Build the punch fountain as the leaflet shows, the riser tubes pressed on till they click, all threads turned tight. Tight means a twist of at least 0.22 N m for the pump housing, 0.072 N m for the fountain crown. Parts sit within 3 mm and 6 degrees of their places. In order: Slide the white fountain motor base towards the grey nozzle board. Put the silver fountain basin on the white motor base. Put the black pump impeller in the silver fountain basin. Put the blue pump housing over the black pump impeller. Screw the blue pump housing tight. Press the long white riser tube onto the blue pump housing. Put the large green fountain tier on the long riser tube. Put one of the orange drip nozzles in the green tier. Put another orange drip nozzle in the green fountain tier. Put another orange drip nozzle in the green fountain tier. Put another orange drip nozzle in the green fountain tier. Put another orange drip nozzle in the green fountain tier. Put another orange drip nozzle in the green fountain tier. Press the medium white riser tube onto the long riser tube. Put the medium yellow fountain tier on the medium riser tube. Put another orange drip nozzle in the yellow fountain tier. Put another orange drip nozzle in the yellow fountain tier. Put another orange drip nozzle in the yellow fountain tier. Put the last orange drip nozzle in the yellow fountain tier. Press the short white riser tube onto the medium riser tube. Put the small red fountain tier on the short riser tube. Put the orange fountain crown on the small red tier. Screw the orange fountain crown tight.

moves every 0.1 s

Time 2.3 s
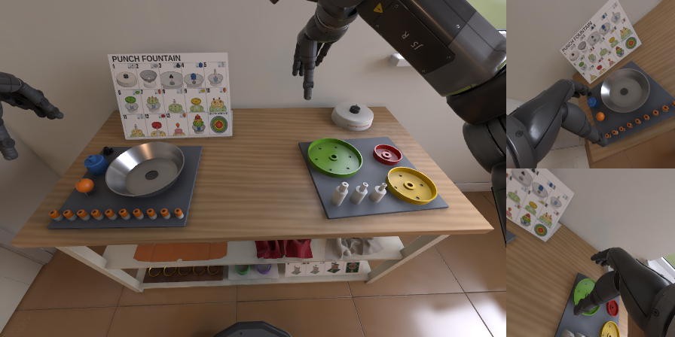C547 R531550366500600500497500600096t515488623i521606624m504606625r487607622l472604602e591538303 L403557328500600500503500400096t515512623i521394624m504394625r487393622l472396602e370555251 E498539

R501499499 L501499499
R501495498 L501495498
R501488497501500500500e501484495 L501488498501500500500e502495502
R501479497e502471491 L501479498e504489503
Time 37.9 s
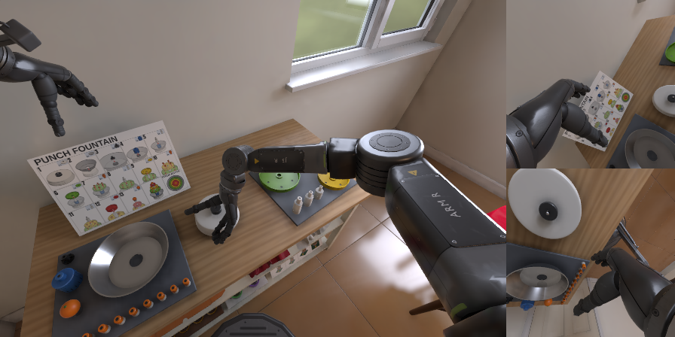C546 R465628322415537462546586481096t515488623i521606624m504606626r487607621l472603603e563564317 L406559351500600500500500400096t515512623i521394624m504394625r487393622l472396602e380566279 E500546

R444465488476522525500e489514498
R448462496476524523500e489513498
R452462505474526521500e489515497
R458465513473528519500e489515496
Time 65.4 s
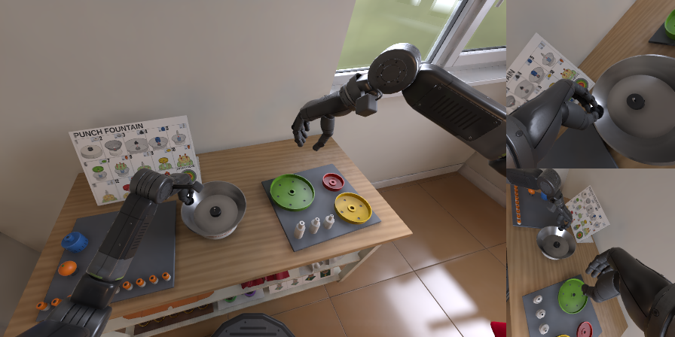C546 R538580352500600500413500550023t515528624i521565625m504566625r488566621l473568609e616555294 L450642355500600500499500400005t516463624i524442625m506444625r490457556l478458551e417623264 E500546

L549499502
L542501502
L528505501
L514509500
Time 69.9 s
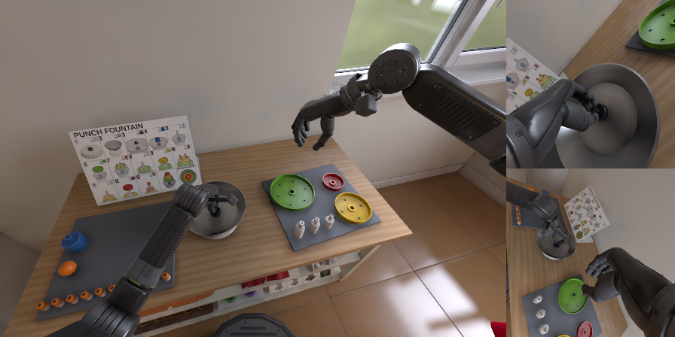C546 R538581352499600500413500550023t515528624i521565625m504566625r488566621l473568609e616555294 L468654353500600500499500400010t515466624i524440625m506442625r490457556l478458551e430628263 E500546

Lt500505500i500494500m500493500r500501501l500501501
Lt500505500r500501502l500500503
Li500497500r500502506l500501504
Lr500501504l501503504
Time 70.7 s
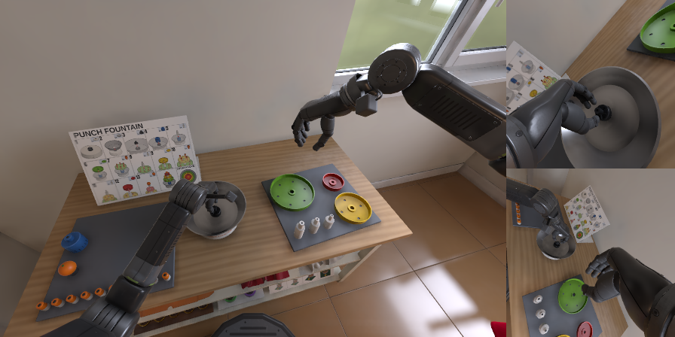C546 R538581352499600500413500550023t515528624i521565625m504566625r488566621l473568609e616555294 L466649353500600500499500400025t515473624i524433625m506434625r490460565l478460559e429627264 E500546

L465477491t500514500i500486500m500486500
L452484488t500517500i500483500m500483500
L447493487t500515500i500486500m500486500l501500500
L444498487
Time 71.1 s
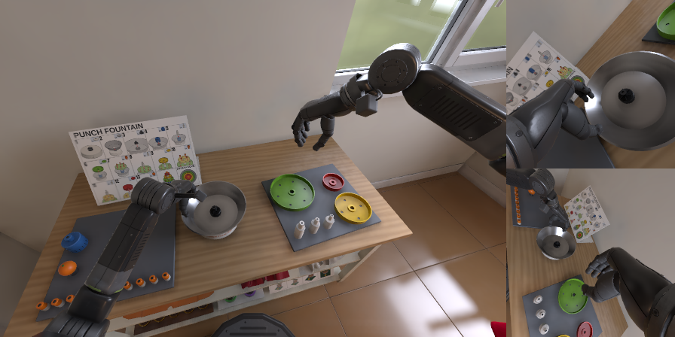C546 R538580352499600500413500550023t515528624i521565625m504566625r488566621l473568609e617555294 L447644349500600500499500400062t515491624i524415625m506415625r490460566l479461560e417625259 E500546

L444500487
L443501487
L444501487
L445501486
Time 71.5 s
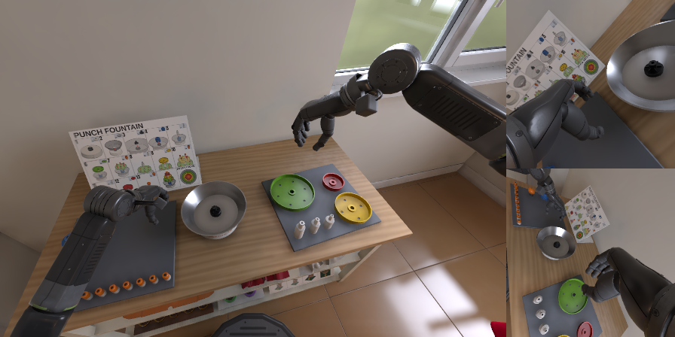C546 R538580352499600500413500550023t515528624i521565625m504566625r488566621l473568609e617555294 L423644343500600500499500400066t515494624i524413625m506413625r490460566l479461559e403620248 E500546

L444501486
L445502487500499500500
L444503487
L444504487
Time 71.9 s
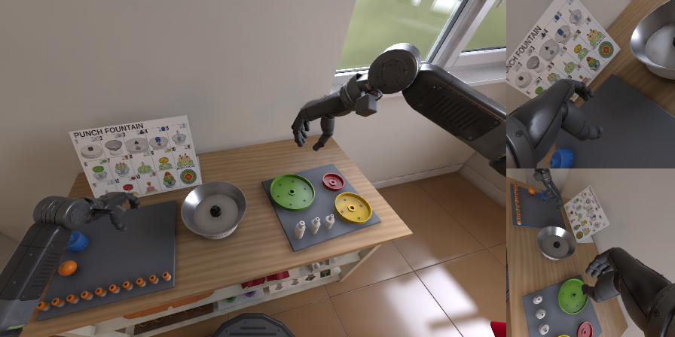C546 R538580352500600500413500550023t515528624i521565625m504566625r488566621l473568609e617555295 L399646338500600500499500400066t515494624i524413625m506413625r490460566l479461559e393613238 E500546

L445504487
L446504487
L445505487
L445506487
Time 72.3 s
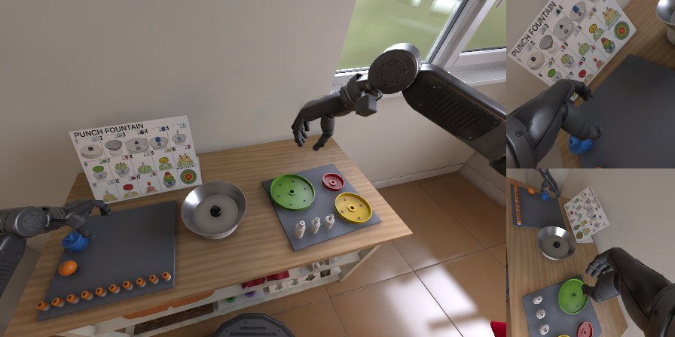C546 R538580352500600500413500550023t515528624i521565625m504566625r488566621l473568609e617555295 L376648333500600500499500400066t515494624i524413625m506413625r490460566l479461559e386606232 E500546

L446507487
L450506488
L455505489
L467503492
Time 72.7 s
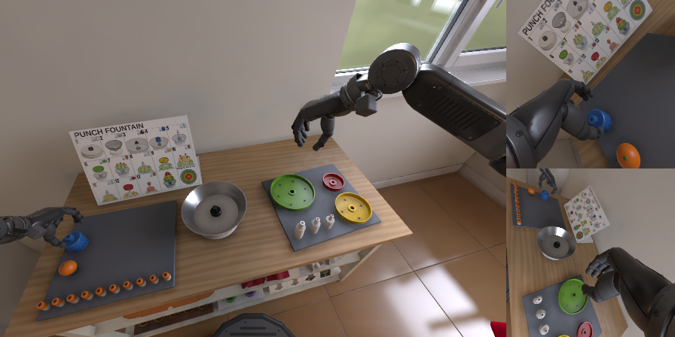C546 R538580352500600500413500550023t515528624i521565625m504566625r488566621l473568609e617555295 L356651328501600500499500400066t515494624i524413625m506413625r490460566l479461559e382601232 E500546

L478502495
L490501497
L497499499
hold
hold
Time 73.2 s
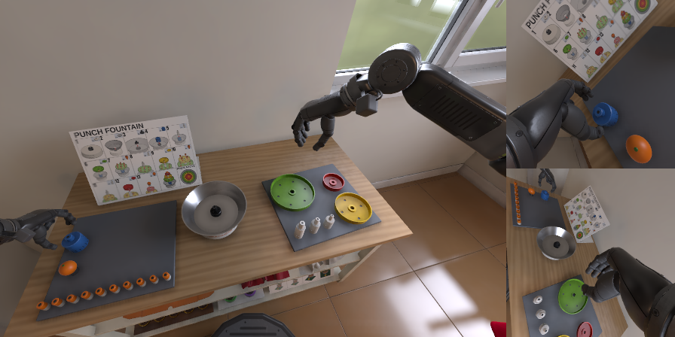C546 R538580352500600500413500550023t515528624i521565625m504566625r488566621l473568609e617555295 L351652327500600500499500400066t515494624i524413625m506413625r490460566l479461559e382600233 E500546

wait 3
L502499500
L503499500
hold
hold
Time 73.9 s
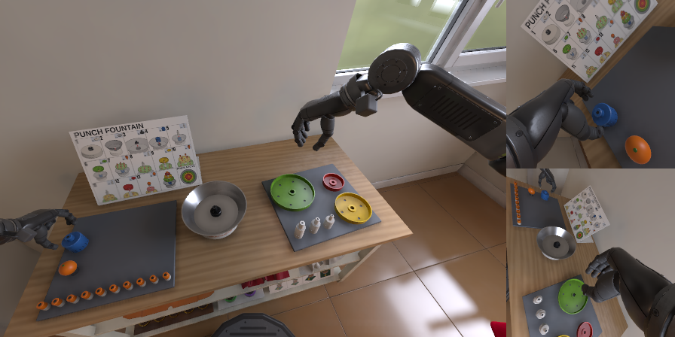C546 R538580352500600500413500550023t515528624i521565625m504566625r488566621l473568609e617555295 L352652327500600500500500400066t515494624i524413625m506413625r490460566l479461559e382600233 E500546

hold
L501507499
L502516499500500501500
L502521499
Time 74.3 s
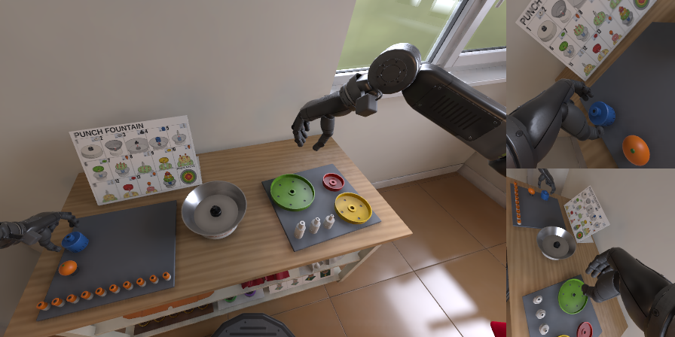C546 R538580352500600500413500550023t515528624i521565625m504566625r488566621l473568609e617555295 L352657327500600500500500400066t515494624i524413625m506413625r490460566l479461559e383602233 E500546

L501519500t500495500i500503500m500503500
L501515499t500490500i500509500m500508500
L501509500t500486500i500512500m500512500
L501504499t500498500i499501500m500501500
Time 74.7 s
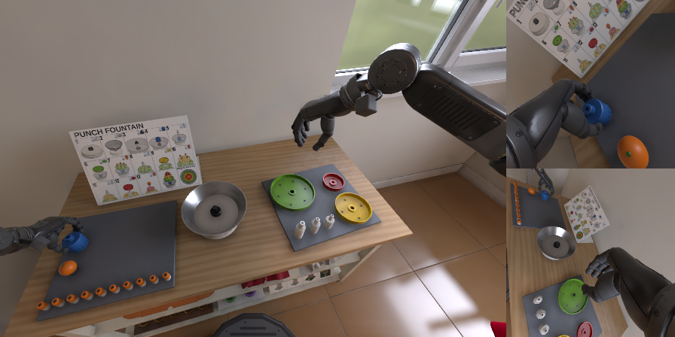C546 R538580352500600500413500550023t515528624i521565625m504566625r488566621l473568609e617555295 L352662327499600500500500400051t515487624i524421625m507421626r490460566l479461559e385604235 E500546

L501502499t501493500i499502500m500501500r500500499l500500499
Lt501485498i499505499m500504498r500500497l500500497
Lt501480497i499509499m500509498
Lt501482497r500500497
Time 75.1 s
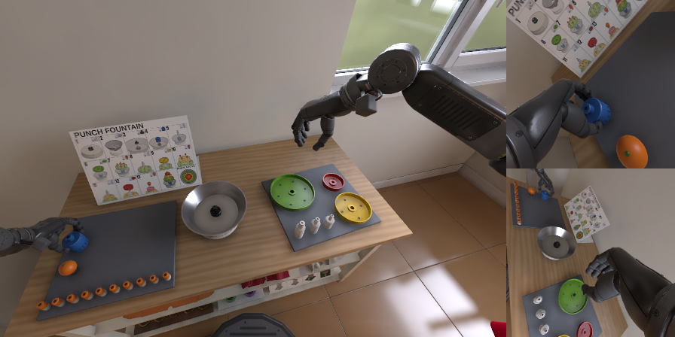C546 R538580352500600500413500550023t515528624i521565625m504566625r488566621l473568609e617555295 L352663327499600500500500400049t515484624i524421625m507420625r490460563l479460557e385605235 E500546

Lt501480497i499511499m499511498r500500497l501499498
L501497500l501499498
L502489500r500500497l501499498
L505481501500499500500m500510498r500500497l500500498
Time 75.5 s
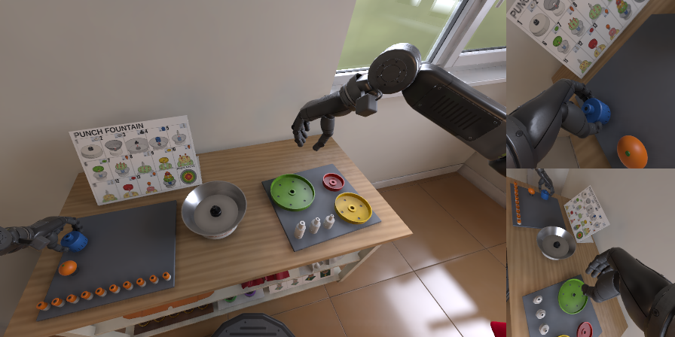C546 R538580352500600500413500550023t515528624i521565625m504566625r488566621l473568609e617555295 L352661327499600500500500400048t515484624i523421625m506421625r490460560l479459554e385604234 E500546

L518477504500496500500
L533479507500493500500r500499498l500500498
L545482510500490500500
L550486511500489500500e513515499
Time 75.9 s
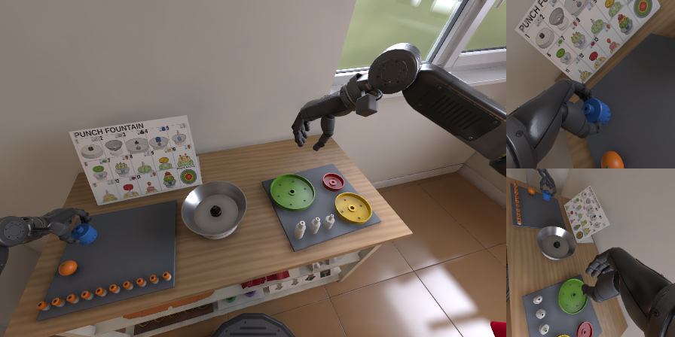C546 R538580352500600500413500550023t515528624i521565625m504566625r488566621l473568609e617555295 L366653330499600500511500401048t515484624i524421625m506421625r491459558l479459552e385605231 E500546

L553487512500489499500t501480496r499499499l500499499e517519505
L552486512500488499500
L552486512500488500500
L552486512500488500500r500499499
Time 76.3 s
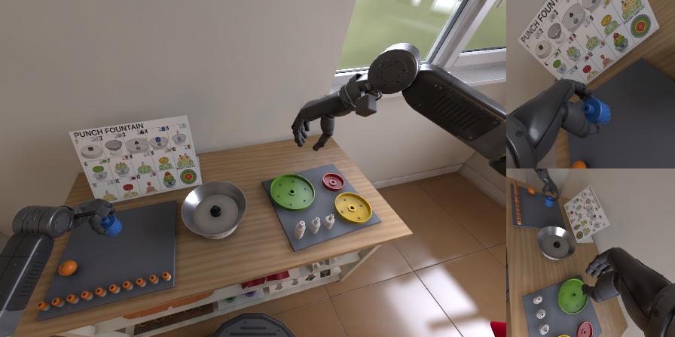C546 R538580352500600500413500550023t515528624i521565625m504566625r488566621l473568609e617555295 L388648335499600500528500404048t515484624i524421625m506420625r490458557l478458552e393613234 E500546

L552486512500489500500
L552486512500489500500
L552487512500489499500
L552487512500488499500
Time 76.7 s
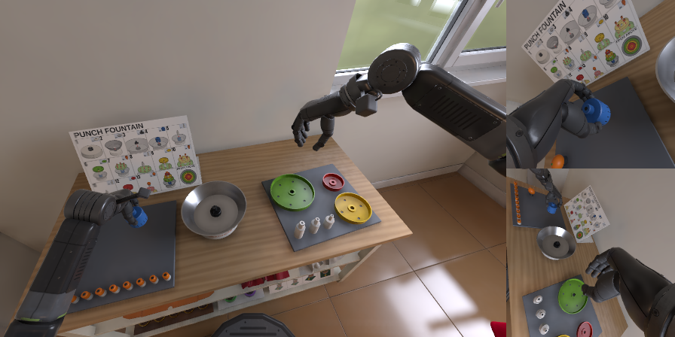C546 R538580352500600500413500550023t515528624i521565625m504566625r488566621l473568609e617555295 L410643340500600500543500410048t515484624i524421625m506420625r490458556l478458551e403620244 E500546

L552487511500488500500
L552487511499489500500
L552489512499489500500
L552491512500489500500
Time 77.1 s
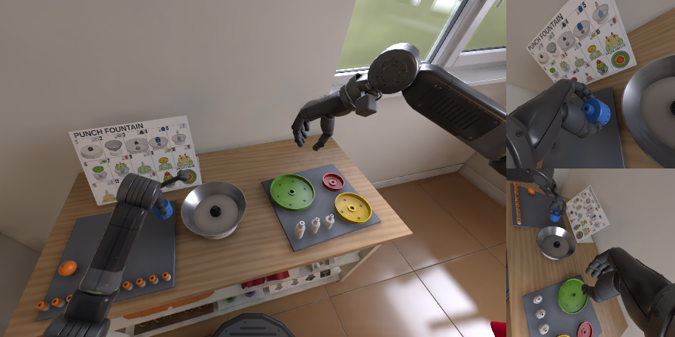C546 R538580352500600500413500550023t515528624i521565625m504566625r488566621l473568609e616555294 L431638345500600500558500419048t515484624i524421625m506420625r490458556l478458551e418625258 E500546

L553494511500488500500
L552496511500488500500
L552499511500489500500
L552501511500489499500
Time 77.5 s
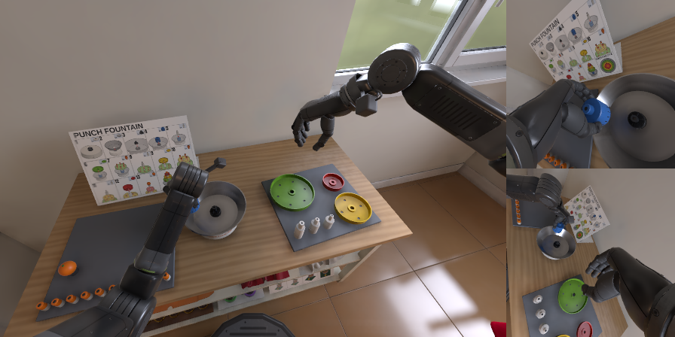C546 R538581352500600500413500550023t515528624i521565625m504566625r488566621l473568609e616555294 L453637350500600500571500430048t515484624i524421625m506420625r490458556l478458551e437626270 E500546

L547504510500490499500e538494519
L541508509500491500500
L525511505500494500500
L512512502
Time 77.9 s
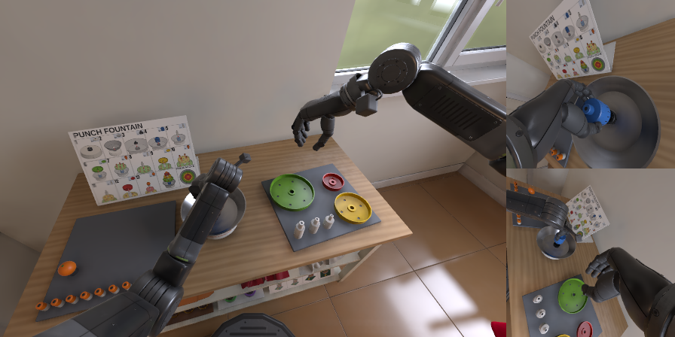C546 R538581352499600500413500550023t515528624i521565625m504566625r488566621l473568609e616555294 L468641354500600500579500438048t515484624i524421625m506420625r490458556l478458551e450624275 E500546

L502509500
L500503499
L499500499
L499499499500499500500
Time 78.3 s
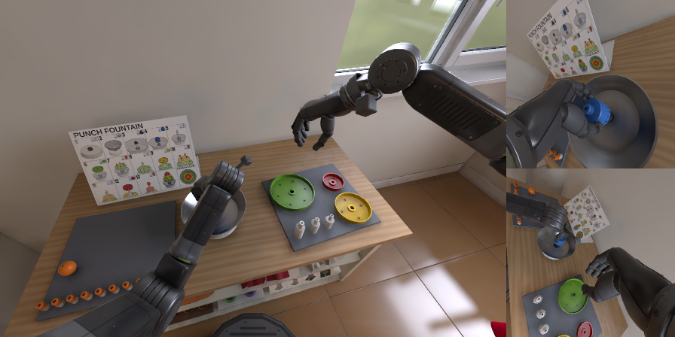C546 R538580352500600500413500550023t515528624i521565625m504566625r488566621l473568609e616555294 L468643354500600500579500438048t515484624i524421625m506420625r490458556l478458551e451624275 E500546

L499499499
hold
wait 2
L498499499
L497499498
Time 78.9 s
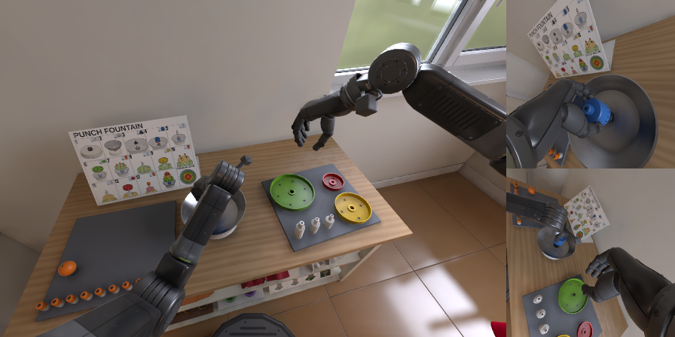C546 R538580352499600500413500550023t515528624i521565625m504566625r488566621l473568609e616555294 L468643354500600500579500439048t515484624i524421625m506420625r490458556l478458551e451624275 E500546

hold
Lt500480496l500500499
hold
hold
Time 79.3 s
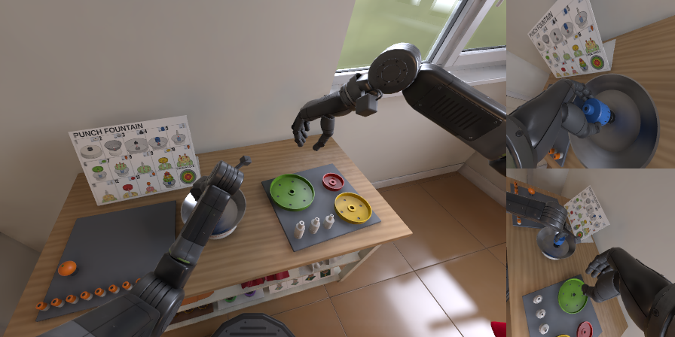C546 R538580352499600500413500550023t515528624i521565625m504566625r488566621l473568609e616555294 L468643354500600500579500439048t514484624i524422625m506420625r490458556l478458551e451624275 E500546

L499500500501500499500
L498502499503500496500
L498504499504500495500
L498504499
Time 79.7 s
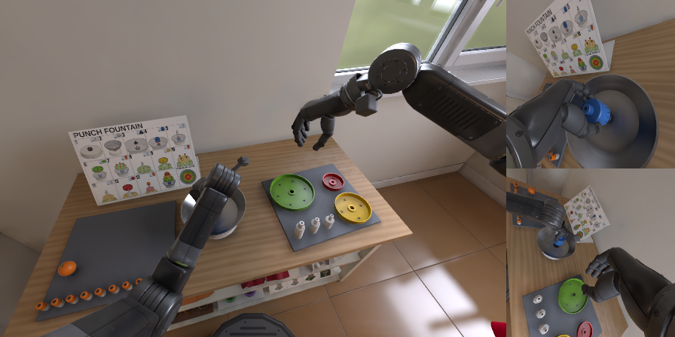C546 R538580352499600500413500550023t515528624i521565625m504566625r488566621l473568609e616555294 L468644354504600503579498439048t513484624i524422625m506420625r490457556l478458551e450625272 E500546

L498504499501500499500
L499504499
L499505499
L499505499t503480496r500499500
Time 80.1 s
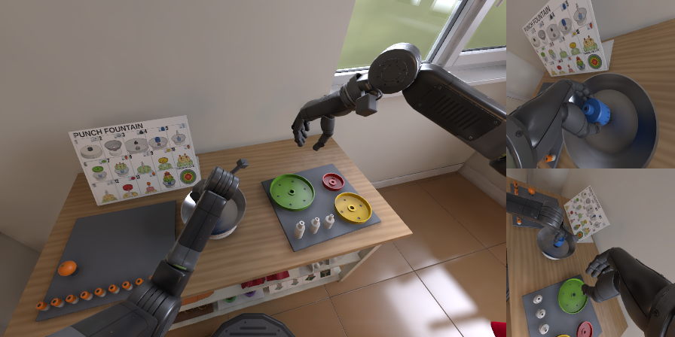C546 R538580352499600500413500550023t515528624i521565625m504566625r488566621l473568609e616555294 L468646354505600504579498439048t513484624i524422625m506420625r490457556l478458551e450626271 E500546

L499504499
L499504499
L499504499
L499504499
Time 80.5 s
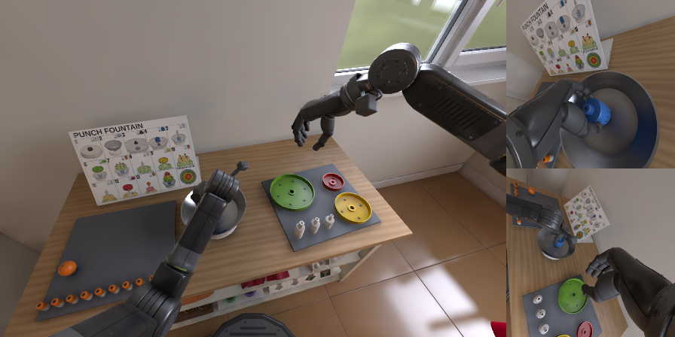C546 R538580352499600500413500550023t515528624i521565625m504566625r488566621l473568609e616555294 L468648354505600504579498439048t514484624i524421625m506420625r490457556l478458551e450626270 E500546

L499504499
L499505499
L499505499
L498498499
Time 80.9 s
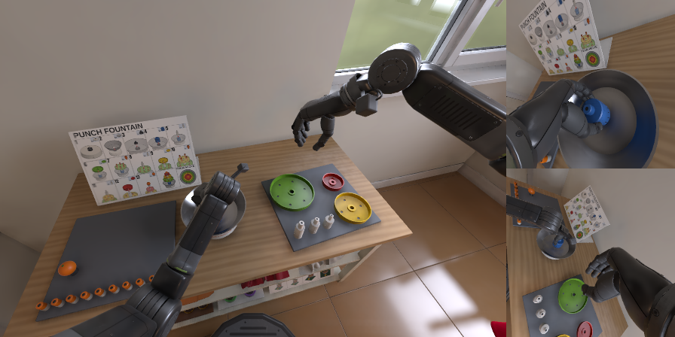C546 R538580352499600500413499550023t515528624i521565625m504566625r488566621l473568609e616555294 L468650354505600504579499439048t515485624i524423625m506422625r490457556l478458551e450627270 E500546

Lt500478496m500508499
hold
hold
hold
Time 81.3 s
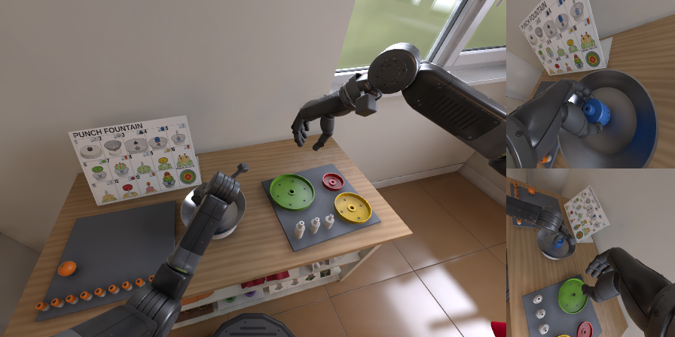C546 R538580352499600500413500550023t515528624i521565625m504566625r488566621l473568609e616555294 L468650354505600504579498439048t515485624i524423625m506422625r490457556l478458551e450627270 E500546

hold
L498498499500512499500
L498498500500525499500e467501497
L498498500500540500500e442496500
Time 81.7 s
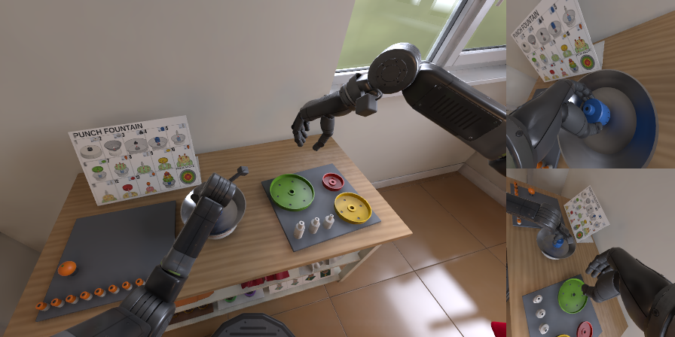C546 R538580352499600500413499550023t515528624i521565625m504566625r488566621l473568609e616555294 L468650354506600503567498426048t515485624i524423625m506422625r490457556l478458551e444627269 E500546

L497499499499551500500
L497499499499557499500e437486498
L498499499499558499500
L498499499500558499500
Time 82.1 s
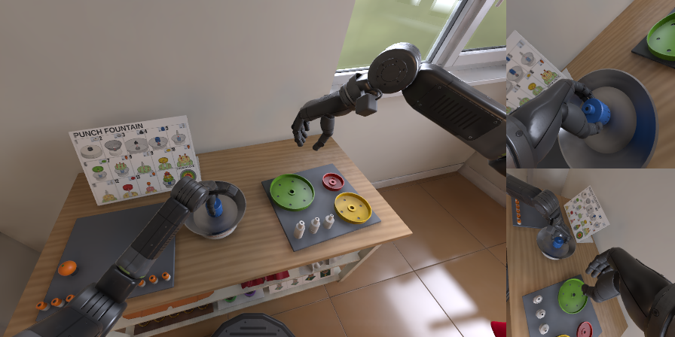C546 R538580352499600500413500550023t515528624i521565625m504566625r488566621l473568609e616555295 L468650354505600498498498400048t516485624i524422625m506422625r490457556l478458551e420622269 E500546

L498499499500558499500
L498499499499558499500
L498499499499558499500
L498499500499558499500
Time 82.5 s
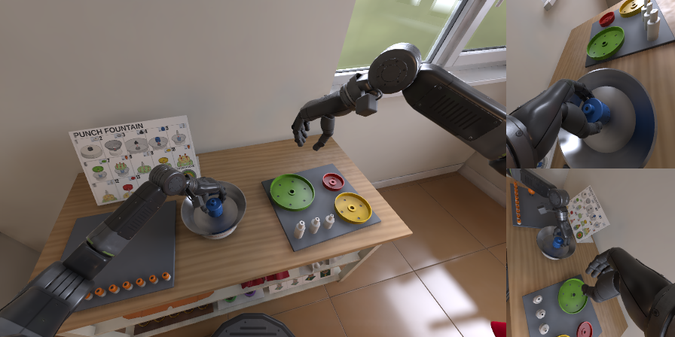C546 R538580352500600500413500550023t515528624i521565625m504566625r488566621l473568609e616555294 L468650354502600494424497435048t515485624i524422625m506421625r490457556l478458551e407610277 E500546

L498499500500557499500t499479496m501508499e513480535
L498499500500558500500
L499499499500559500500
L499499499500558500500
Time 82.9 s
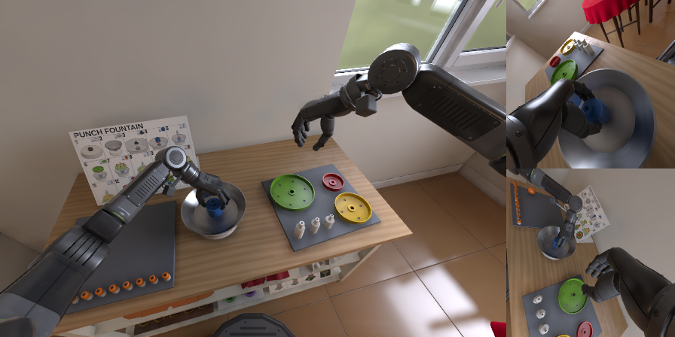C546 R538581352500600500413500550023t515528624i521565625m504566625r488566621l473568609e616555294 L468651354497600495401498512048t515484624i524422625m507420625r490457556l478458551e415602293 E500546

L499499499500558501500
L499499499500559501500
L499499499500558501500
L499499499500558501500
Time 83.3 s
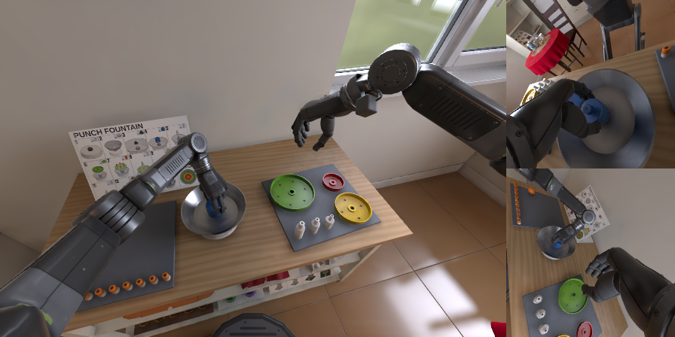C546 R538581352500600500413500550023t515528624i521565625m504566625r488566621l473568609e616555294 L467651353495600498441498581048t513484624i524422625m507420625r490457556l478458551e432591306 E500546

L500499499500556501500t501485498i499507499m500507499e539475518
L500499499500547501500t500495500i500502500m500503500
L499498499500535501500t499500500i500499500m500499500
L499499499500519501500t500501500i500498500m500498500e508494502
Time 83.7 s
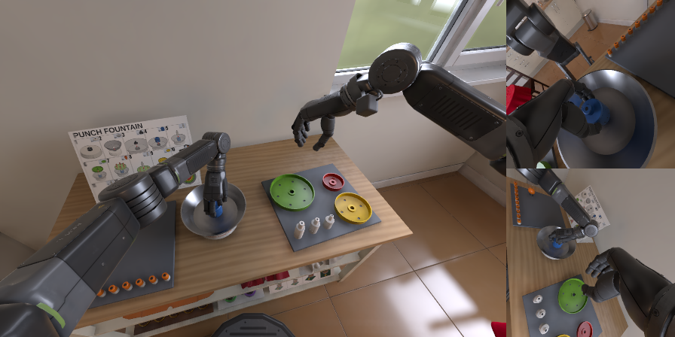C546 R538580352499600500413500550023t515528624i521565625m504566625r488566621l473568609e616555294 L467650354494600502504498600050t513486624i524421625m507420625r490457556l478458551e443584311 E500546

L499499499501505501500t500501500i500498500m500498500
L499499499501489500500t500501500i500497500m500497500
L499499498500476499500t500506500i500495500m500494500r500501501l500501501
L499499498500461499500t501505500m500496500r500500503l501503503e480503497
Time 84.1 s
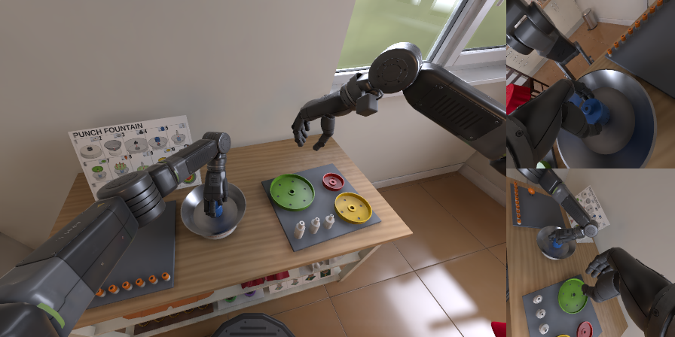C546 R538580352499600500413500550023t515528624i521565625m504566625r488566621l473568609e616555294 L467650354494600502493498600056t513488625i524418625m507416625r490457556l478459551e442584311 E500546

L499499499500449499500m500499500r500501504l500501504
L498499499500443499500t501501500r500503505l501501503
L498499498500443499500r500502506l501500505
L499498498501443499500
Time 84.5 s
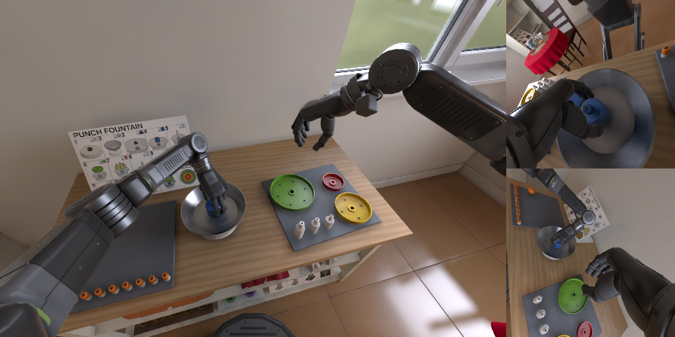C546 R538580352499600500413500550023t515528624i521565625m504566625r488566621l473568609e616555294 L467651353494600497426498567062t514492624i524415625m507415625r490460562l479461555e425590305 E500546

L500498499502442499500l500500503
L499499499502442499500r500500502l500500502
L500499498502443498500
L501499498501445499500e470517462
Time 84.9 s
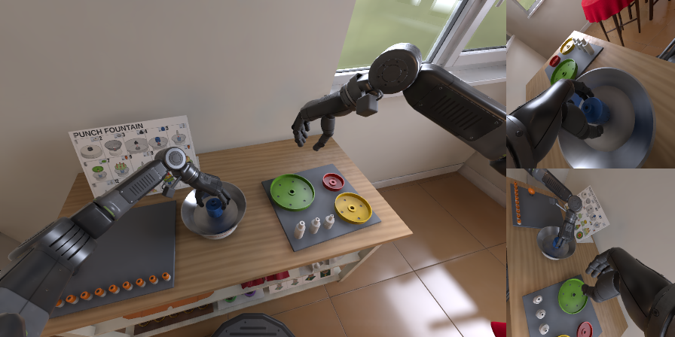C546 R538580352499600500413500550023t515528624i521565625m504566625r488566621l473568609e617555294 L468651353498600496400497491062t514492624i524415625m507415625r490459566l479461559e406598290 E500546

L501498499501448499500e482519465
L501498499502450500500
L500499499502450500500
L501499499502449500500e510523480
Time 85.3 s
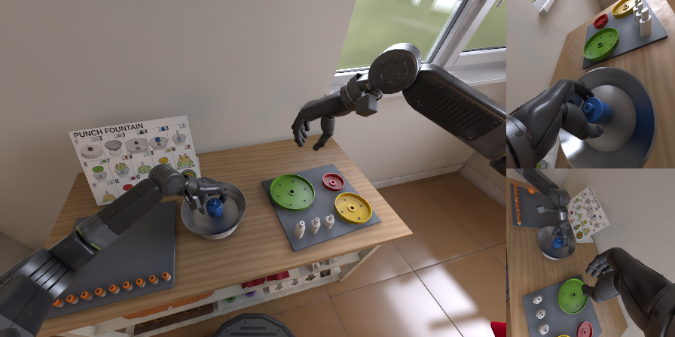C546 R538580352500600500413500550023t515528624i521565625m504566625r488566621l473568609e617555294 L468651353501600497433498426062t514492624i524415625m507415625r490459566l479461559e401605278 E500546

L501499499501446501500
L501499500501443501500
L501499500501442502500
L501499500501443502500
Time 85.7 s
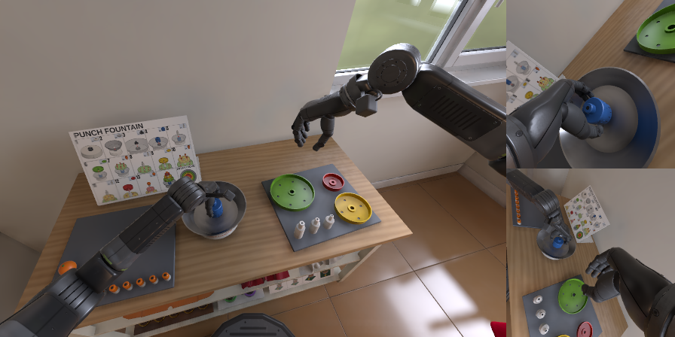C546 R538581352500600500413500550023t515528624i521565625m504566625r488566621l473568609e617555294 L468651354502600499506499400062t514492624i524415625m507415625r490459566l479461559e414617273 E500546

L501499499500442502500
L500498499500447502500t501495500i500505500m500505500e554509514
L500498499499459502500t501490500i500511500m500511500
L500499499499473502500t500493500i500507500m500508500
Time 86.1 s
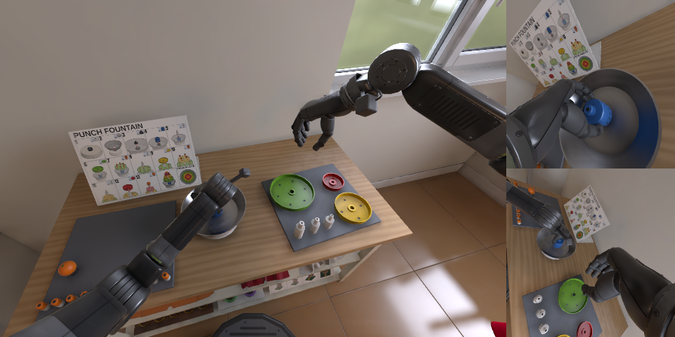C546 R538581352499600500413500550023t515528624i521565625m504566625r488566621l473568609e616555294 L467650354502600500571499430054t515488625i524420625m507420625r490459566l479461559e435622277 E500546

L500499498500487501500t500496500i499500500m500500499r500500499
L500499499500501501500t502489499i499502500m499501499r500500497l500500498
L499499499500516501500t503482497i499506499m499506498
L499499499500530500500i499508499m500508498r500500497l501500497
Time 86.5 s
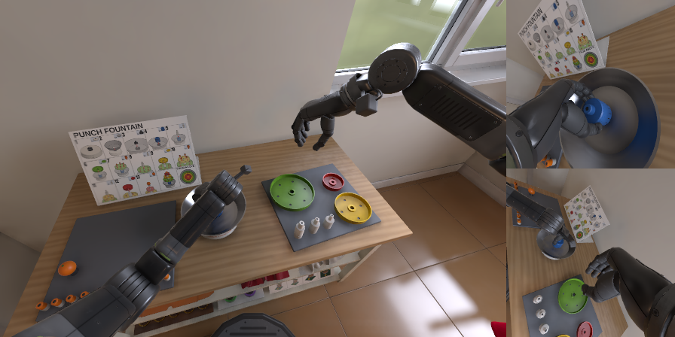C546 R538580352499600500413500550023t515528624i521565625m504566625r488566621l473568609e616555294 L468651354500600500573500431049t515485624i524421626m506421625r490459564l479461558e436622278 E500546

L499499500500545500500t501480497i499512499m500511498r500500497e454494490
L499499500500555500500i499512498l501499498
L499499499500558500500r500500497l500500498
L499499498500558499500t501479496l500500498
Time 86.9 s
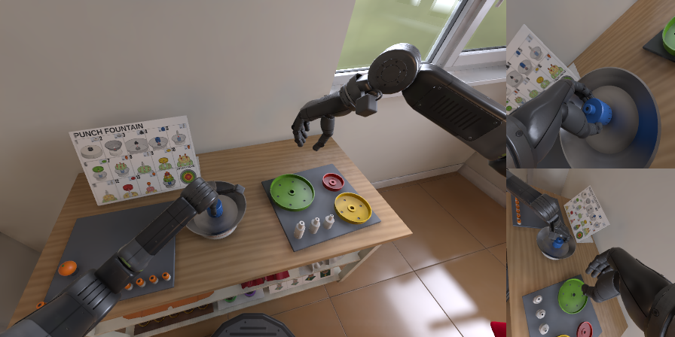C546 R538581352499600500413500550023t515528624i521565625m504566625r488566621l473568609e616555294 L468651354499600499510499401048t515485624i524422625m506423625r490460561l479460555e416618274 E500546

L499499498500559499500t500479496r500500497l500500498
L499499498500557499500
L499499498500554499500r500499498l500499498
L499499498500551499500e483468523
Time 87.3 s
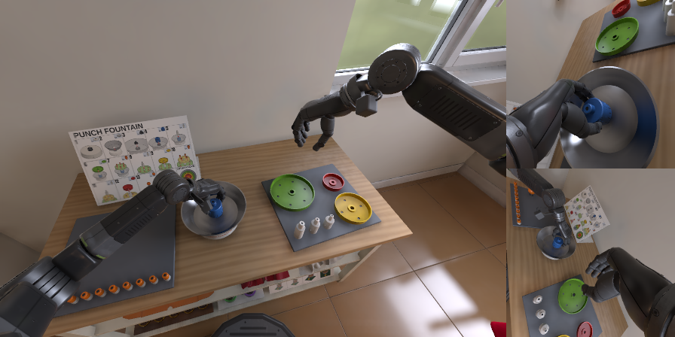C546 R538581352500600500413500550023t515528624i521565625m504566625r488566621l473568609e617555294 L468651354499600499435499424048t515485624i524422625m506422625r490459558l479460553e401606277 E500546

L499499498500551499500e490465530
L498499499499550500500r499499499l500499499
L497499499499552500500
L498499499500555500500
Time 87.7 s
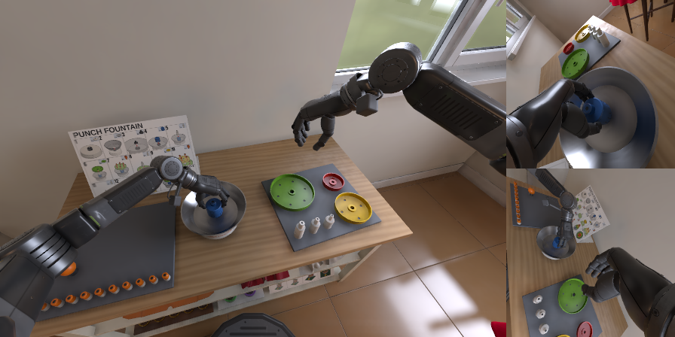C546 R538580352500600500413500550023t515528624i521565625m504566625r488566621l473568609e616555294 L468651354499600500401499487048t514484624i524421625m506422625r490458557l478459551e403596289 E500546

L498499499500558500500t501481497r500499499
L498499499500559500500
L498499499499559500500
L498499499499558501500
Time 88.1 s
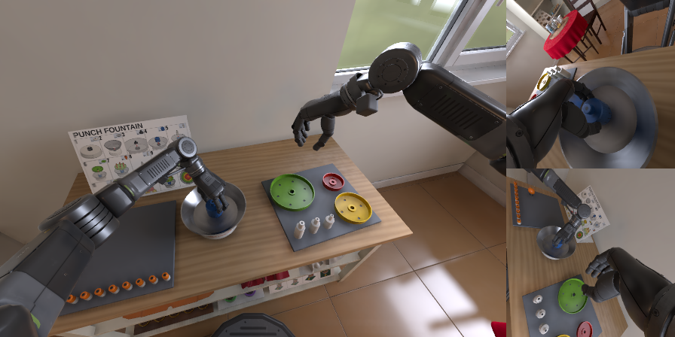C546 R538580352500600500413500550023t515528624i521565625m504566625r488566621l473568609e616555294 L468651354500600501423500564048t514484624i523421625m506422625r490458556l478459551e421590303 E500546

L498499499500557501500
L498499499500557501500t501484498i500510499m501510498e552479519
L498499499500548500500t501493499i500504499m500504499
L498499500500536500500t501500500i500499500m500499500
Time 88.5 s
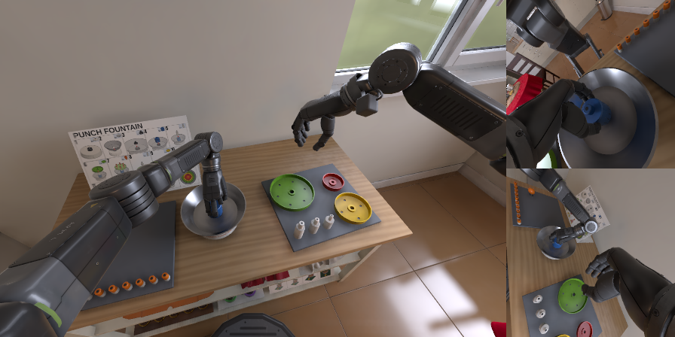C546 R538580352499600500413499550023t515528624i521565625m504566625r488566621l473568609e616555294 L467651354500600500492500600048t513485624i524422625m506422625r490458556l478459551e440583311 E500546

L498499500500521500500t501501500i499498500
Lt501501500i500498500m500498500
Lt501502500i500498500m500498500
Lt501505500i500496500m500496500r500500501
